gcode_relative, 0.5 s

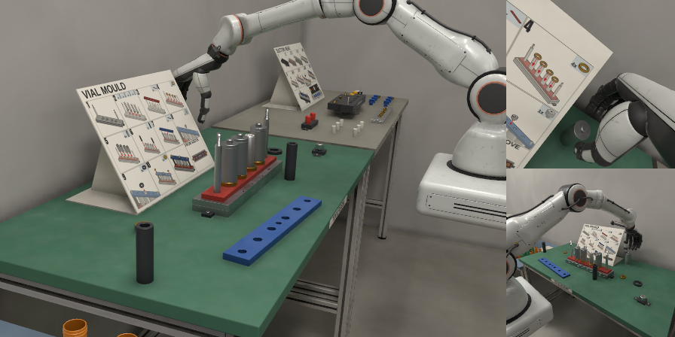R 897 -43 127, 1 0 -100, 100 7 1, 66, tips 21 23 177, 30 110 178, 6 111 178, -17 111 173, -39 114 155. Base. Camera 64 1378 480, 38 -88 -30, -91 -41 5

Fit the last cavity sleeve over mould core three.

G91 G1 X0.5 Y0.6 Z-39.8 A-0.5 B-0.1 C0.0 S28.4
M100 (thumb) 0.1 16.4 -0.2
M100 (index) 0.0 -14.5 0.1
M100 (middle) 0.0 -19.3 0.0
M100 (ring) 0.0 -14.5 0.1
M100 (little) -0.1 -15.0 0.0
